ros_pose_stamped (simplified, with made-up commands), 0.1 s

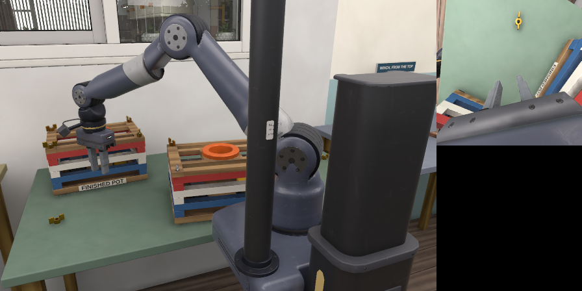R 438 428 142, 1 -1 -100, 77 64 0, 34. Base. Camera -546 417 549, 88 -33 -34, -35 -94 0
pose: {position: {x: 0.4381, y: 0.4278, z: 0.1417}, orientation: {x: 0.424, y: 0.906, z: -0.003, w: 0.004}}
gripper: {position: 0.0337}
base: {forward: 0.0000, left: 0.0000, turn_left: 0.000}

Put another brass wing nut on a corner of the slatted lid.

pose: {position: {x: 0.4278, y: 0.4839, z: 0.1137}, orientation: {x: 0.486, y: 0.874, z: -0.003, w: 0.004}}
gripper: {position: 0.0367}
base: {forward: 0.0000, left: 0.0001, turn_left: 0.000}
